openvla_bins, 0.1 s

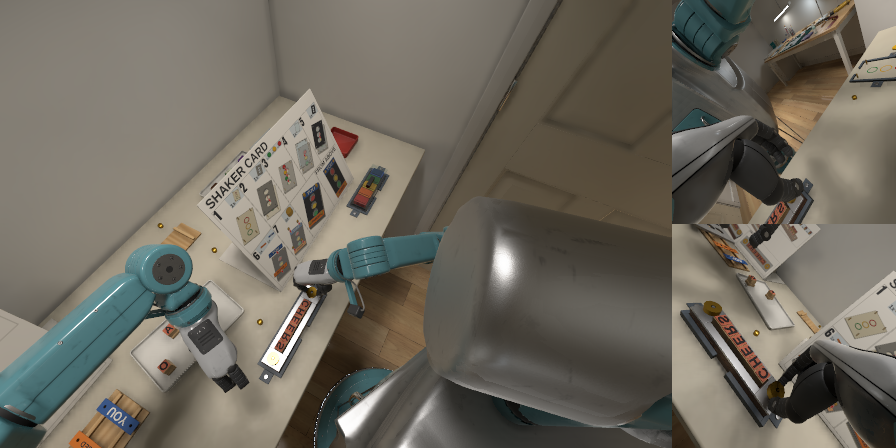R -55 155 709, -4 54 84, -97 -22 10, 9, tips 14 30 124, 15 64 126, 7 44 70. L -191 247 528, -4 59 81, -69 -60 41, 34, tips 15 -22 124, 24 -71 125, 6 -71 125. Base. Camera 1528, 4 -54 -84

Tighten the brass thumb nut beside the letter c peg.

128 128 128 128 128 128 41 128 126 128 128 129 128 128 128 128 128 128 128 128 128 128 90 128 128 128 128 128 128 128 128 128 128 128 128
